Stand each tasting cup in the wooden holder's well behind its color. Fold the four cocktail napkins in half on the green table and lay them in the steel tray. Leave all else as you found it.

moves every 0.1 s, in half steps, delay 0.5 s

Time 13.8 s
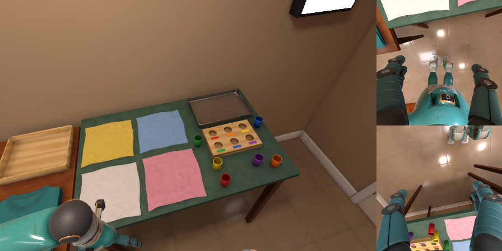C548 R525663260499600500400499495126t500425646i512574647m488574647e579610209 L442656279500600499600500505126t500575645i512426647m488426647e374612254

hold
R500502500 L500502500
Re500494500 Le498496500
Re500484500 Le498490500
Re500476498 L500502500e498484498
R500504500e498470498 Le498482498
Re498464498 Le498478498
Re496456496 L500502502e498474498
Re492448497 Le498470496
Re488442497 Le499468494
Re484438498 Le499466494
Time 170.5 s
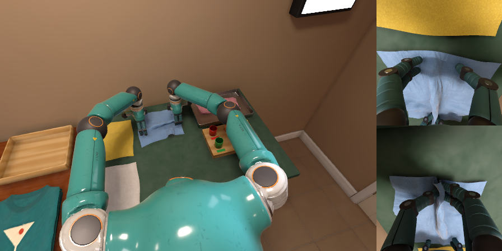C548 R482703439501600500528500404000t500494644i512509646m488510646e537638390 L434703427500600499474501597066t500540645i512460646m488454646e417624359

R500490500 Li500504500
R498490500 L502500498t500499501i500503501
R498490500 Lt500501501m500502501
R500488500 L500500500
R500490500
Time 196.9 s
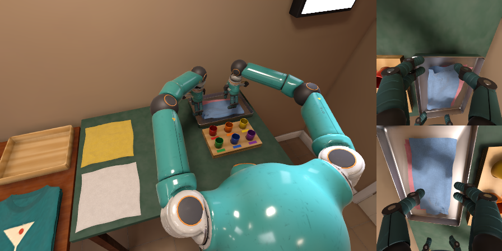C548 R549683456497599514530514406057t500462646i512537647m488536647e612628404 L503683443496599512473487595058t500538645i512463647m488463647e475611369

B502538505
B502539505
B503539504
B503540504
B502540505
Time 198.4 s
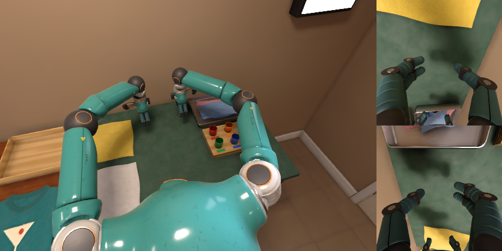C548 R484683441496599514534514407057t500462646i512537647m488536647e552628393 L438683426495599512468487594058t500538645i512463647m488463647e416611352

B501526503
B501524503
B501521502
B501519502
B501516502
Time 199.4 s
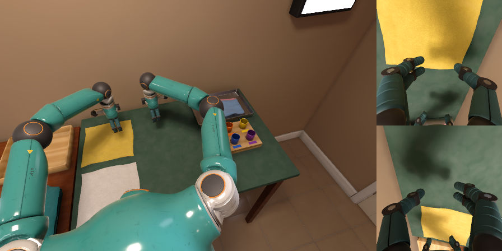C548 R452683433496599514536514408057t500462646i512537647m488536647e519628386 L406683417495599512466487593058t500538645i512463647m488463647e384611342

hold
hold
hold
R491504495 L490504497
R481508490498502498500 L479508492498502498500
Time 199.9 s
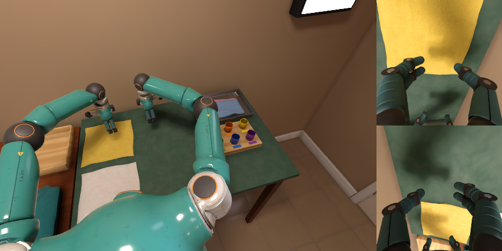C548 R447683432496599514537514408057t500462646i512537647m488536647e514628385 L401683416495599512466487593058t500538645i512463647m488463647e379611340

R468512481496504498500 L464512485496504498500
R455516476494504499500 L454516482496504498500
R447520469494504497500 L442520478494504499500
R438524464492506497500 L431522475492506497500
R434526462492506497500 L427524473492506497500
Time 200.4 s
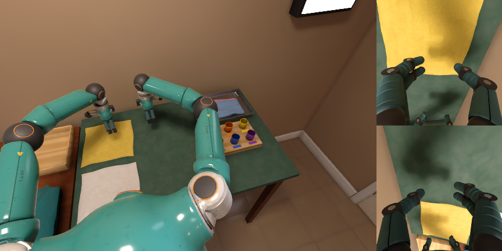C548 R445684431496599513536514408057t500462646i512537647m488536647e512628385 L399683415496599511466488593058t500538645i512463647m488463647e377611339

R432528462492506497500 L427526473494506497500
R438526464494506499500 L433524474494506499500
R447524469494506499500 L441524476494506499500
R459524476494504499500 L456524480494504499500
R470526483496502498500 L469526487494502499500
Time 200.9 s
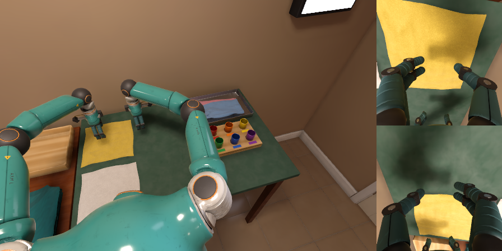C548 R430689423499600507532507405057t500462646i512537647m488536647e498632384 L384689409498600506471494595058t500538645i512463647m488463647e366613335

R485530489496500498500 L481530494
R496534496 L494532497496500500500
R500528498498500500500 L498528498
R500520498498500500500 L500522498498500500500
R498510498498500500500
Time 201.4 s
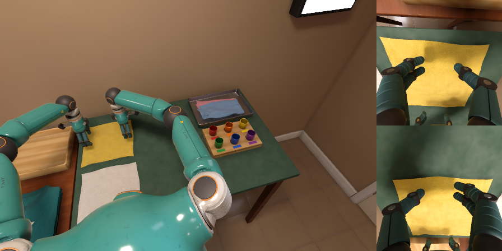C548 R417696415501600501528501404057t500462646i512537647m488536647e484636380 L370695403500600500475500597058t500538645i512463647m488463647e359618332

hold
L502500500
hold
hold
hold
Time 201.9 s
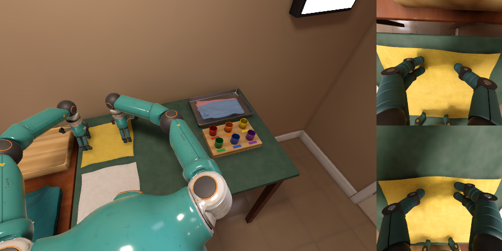C548 R417702414502600499528498404057t500462646i512537647m488536647e482639379 L368702402500600498475502597058t500538645i512463647m488463647e359622333

R498502502 L500502500
R498506502 L500506500
R496508500 L502508498
R496508500 L502508498
hold
hold
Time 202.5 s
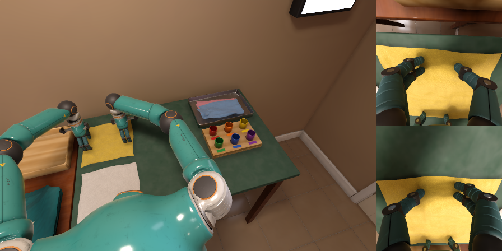C548 R417703414502600498528498404057t500462646i512537647m488536647e481639379 L369702402500600498475502597058t500538645i512463647m488463647e359622333

hold
hold
Rt500508500i500492500m500492500 Lt500492500i500508500m500508500
Rt500512500i500488500m500488500 Lt500488500i500512500m500512500
Rt500512500i500488500m500488500 Lt500488500i500512500m500512500
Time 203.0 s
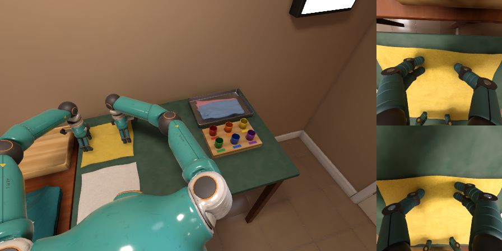C548 R416704414502600499528498404057t500462645i512537647m488537647e480640378 L369703402500600498475502597058t500538645i512463647m488464647e359622333

R500504498t500504500i500496500m500499500 Lt500495500i500503500m500501500
Rt500505499i500496499m500497499 Lt500495499i500503499m500503499
Rt500509498i500494499m500494499 Lt500492498i500506499m500505499
hold
Li500504499m500504499
Rt500505499i500495499m500496499 Lt500496499i500504499m500504499
Ri500495499m500496499 Lt500497500i500504500m500504500
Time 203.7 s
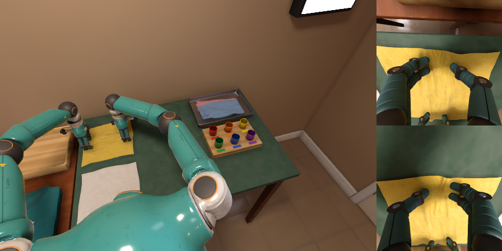C548 R416704414502600499528498404039t500471646i512528647m488526647e480640378 L369703402500600498475502597039t500530646i512473647m488474647e359622333

Rt500503499i500495499 Lt500497500i500503500
Rt500496502i500499501m500503501 Lt500497500i500503500
Rm500504502 Li500503500m500502500
Lt500504502i500498501m500496501
R500502500t500496501i500501501
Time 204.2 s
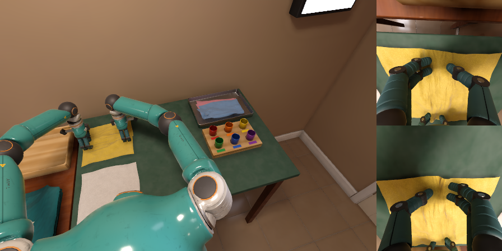C548 R416704414502600498528498404025t500480644i512524646m488521646e480640378 L369703402500600498475502597026t500522644i512478645m488479645e359622333

R500502500t500496501 Li500496501
Lt500504501
Rt500497501
Lt500504501i500498500
R500502502502500500500t500491501i500507501m500507500 L500500500t500510501i500492500m500494500
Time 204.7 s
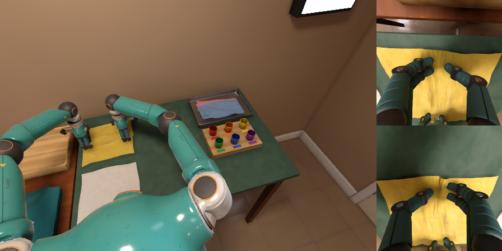C548 R416704414502600498528498404024t500479645i512522646m488521647e480640378 L369703402500600498475502597021t500519644i512481646m488482646e359622333

R500500502510500503500t500487500i500510500m500511499 L500496500t500520500i500482500m500486500
R500500502515500505500t500488500i500511500m500511499 L500492502t500527499i500480500m500482500
R500500502t500496499i500510500m500509499 Lt500518499i500487500
R498502504t500502500i500509501m500502501 Lt500504500i500495500
R497502506t500504500m500498501 Lt500497501
R497502506498500498500m500496501 L500500500t500496501
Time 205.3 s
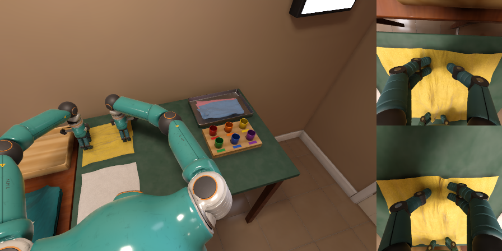C548 R416704414502600500528500404033t500473646i512523647m488524647e480640378 L369703402500600498475502597035t500526646i512474647m488475647e359622333

R499504506494500499500m500495500
R498506504490500497500i500502501m500494500 L500498500
R498506504490500497500i500501500m500494499 Lt500499500
R498506502492500497500i500500501m500494499
Ri500501500
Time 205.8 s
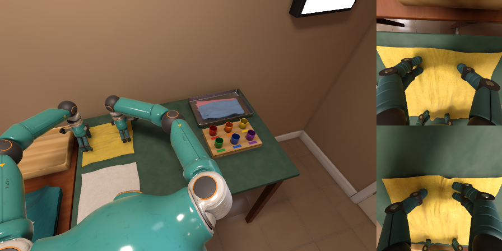C548 R416703415500600505528505404047t500468646i512533647m488534647e483640379 L369702402500600498475502597068t500544645i512459647m488460647e359622333

Rt500503500i500497500
Rt500507499i500493499m500497500
R500504500498500500500t500506499i500494499m500498500
Rm500499500
hold
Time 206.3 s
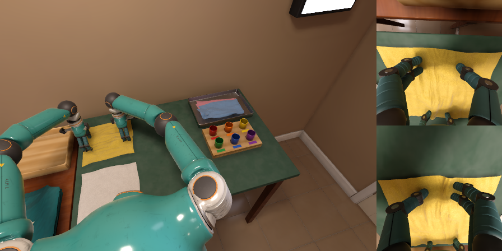C548 R415704416503600497528496404044t500470645i512534647m488528646e477639376 L369701402500600498475502597066t500542646i512459647m488460646e359621333

Rt500502500
hold
R502504496t500503500i500499500m500499500
R501504494t500506499i500496499m500497499
R503504494
R503504492t500507499m500497500
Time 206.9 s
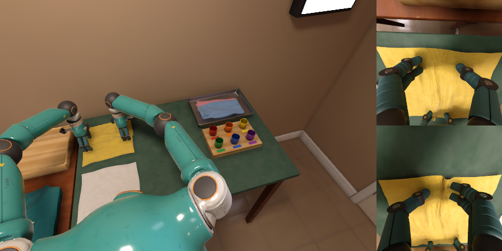C548 R415704416502600497528497404036t500473645i512528646m488526646e476639376 L369702402500600498475502597066t500542646i512459647m488460646e359621333

R503504492i500497500m500497500
R501504492t500505499
R501504492t500505499i500497500m500497500
R503504492t500505499
R503504492t500505499i500498500m500498500
R503502492498500498500t500505499i500498500m500498500
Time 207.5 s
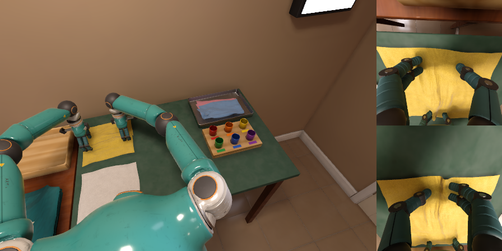C548 R416704415502600497528497404030t500476645i512525645m488523645e478640377 L369702402500600498475502597066t500542646i512459647m488460646e359621333

R503502492i500498500m500498500
Rt500504500i500498500m500498500
Ri500498500m500498500
Rt500503500i500498500m500498500
Rt500504500i500498500m500498500
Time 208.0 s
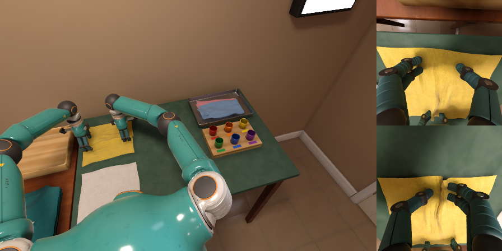C548 R416704414502600497528497404023t500480644i512521645m488519646e479640378 L369702402500600498475502597066t500542646i512459647m488460646e359621333

Rt500506498i500496499m500496499
R500504496t500508498i500494499m500494499
R501504494t500507498i500494499m500494499
R501502494t500506498
R502502496t500505498i500496499m500496499
R502502496i500496499m500496499
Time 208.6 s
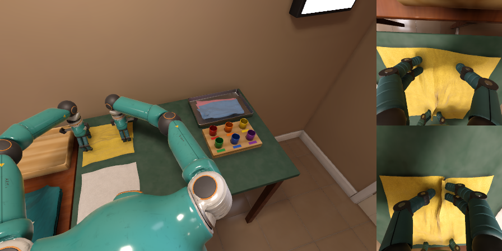C548 R416704413503600497528496404014t500485644i512518645m488516645e480640378 L369701402500600498475502597066t500542646i512459647m488460646e359621333

R502502496t500504499
hold
hold
Rt500504499i500497499m500496499
hold
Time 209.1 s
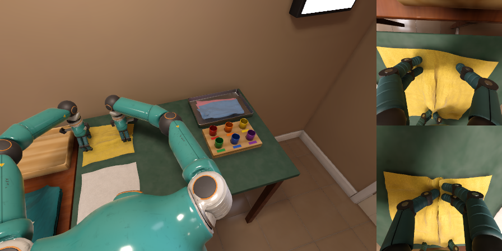C548 R417704412503600496528496404002t500492642i512512644m488510645e481640378 L369701402500600498475502597066t500542646i512459647m488460646e359621333

Ri500496499
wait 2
R500498502t500504499
R500492502502500502500
R498488504i500496499
R499484506i500496499m500495498
R498482504502500500500t500504498
R498484504i500496499
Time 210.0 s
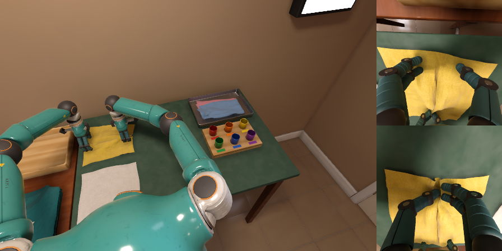C548 R417704411503600496528496404000t500493642i512511645m488510645e481641378 L369702402500600498475502597066t500542646i512459647m488460646e359621333

R498484504502500502500
R498486502502500502500
R498490502
R498492502502500500500
hold
